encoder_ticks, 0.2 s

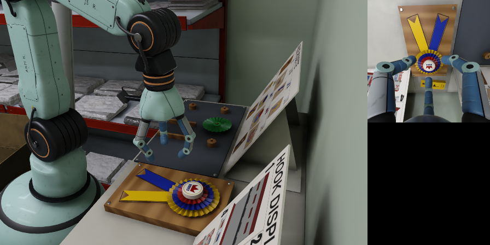R joints 29 -17 119 6 68 -69, 262 -131 141, 0 0 -100, 79 61 0, 59, tips 0 -37 147, 33 19 147, -33 19 147. Torso joints 153. Camera 319 -653 498, -2 87 -49, 100 0 -5
2377,1854,3406,2117,2821,1267,59,0,-37,147,33,19,147,-33,19,147,153

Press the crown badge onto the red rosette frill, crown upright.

done
